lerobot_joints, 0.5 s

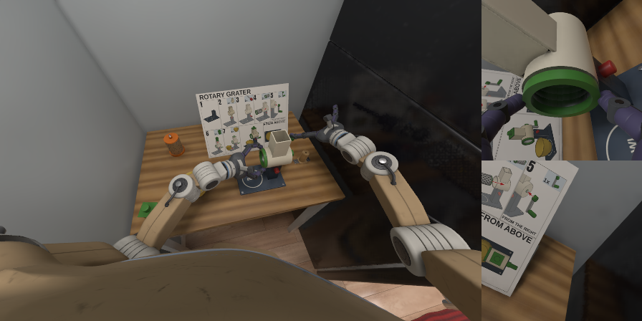R joints 31 18 -20 73 -21 -16 92, 652 -198 210, 87 40 -29, 49 -77 41, 126, tips 0 -101 127, 0 101 129. L joints 4 -2 -17 95 -31 -30 45, 461 -11 156, 64 -67 -36, -66 -25 -71, 72, tips 0 44 146, 0 -44 147. Torso joints 600. Base. Camera 89 11 659, 57 9 -82, 15 -99 0
{"right_j1.pos": 30.7, "right_j2.pos": 18.0, "right_j3.pos": -20.2, "right_j4.pos": 72.5, "right_j5.pos": -21.0, "right_j6.pos": -16.1, "right_j7.pos": 91.7, "right_grip.pos": 100, "right_thumb_x.pos": 0.0, "right_thumb_y.pos": -100.6, "right_thumb_z.pos": 126.7, "right_index_x.pos": 0.0, "right_index_y.pos": 101.3, "right_index_z.pos": 129.2, "left_j1.pos": 4.4, "left_j2.pos": -2.3, "left_j3.pos": -17.2, "left_j4.pos": 95.4, "left_j5.pos": -30.9, "left_j6.pos": -30.0, "left_j7.pos": 45.2, "left_grip.pos": 57, "left_thumb_x.pos": 0.0, "left_thumb_y.pos": 44.3, "left_thumb_z.pos": 145.7, "left_index_x.pos": 0.0, "left_index_y.pos": -44.2, "left_index_z.pos": 146.6, "t1.pos": 599.7, "forward.pos": 0.0, "left.pos": 0.0, "turn_left.pos": 0.0}

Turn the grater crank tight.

{"right_j1.pos": 28.3, "right_j2.pos": 17.4, "right_j3.pos": -22.9, "right_j4.pos": 65.6, "right_j5.pos": -16.4, "right_j6.pos": -8.0, "right_j7.pos": 88.6, "right_grip.pos": 100, "right_thumb_x.pos": 0.0, "right_thumb_y.pos": -101.3, "right_thumb_z.pos": 125.9, "right_index_x.pos": 0.0, "right_index_y.pos": 102.1, "right_index_z.pos": 128.5, "left_j1.pos": 4.4, "left_j2.pos": -2.3, "left_j3.pos": -17.2, "left_j4.pos": 95.1, "left_j5.pos": -30.9, "left_j6.pos": -29.7, "left_j7.pos": 45.1, "left_grip.pos": 44, "left_thumb_x.pos": 0.0, "left_thumb_y.pos": 28.1, "left_thumb_z.pos": 144.0, "left_index_x.pos": 0.0, "left_index_y.pos": -22.1, "left_index_z.pos": 143.5, "t1.pos": 600.4, "forward.pos": 0.1, "left.pos": 0.0, "turn_left.pos": 0.0}
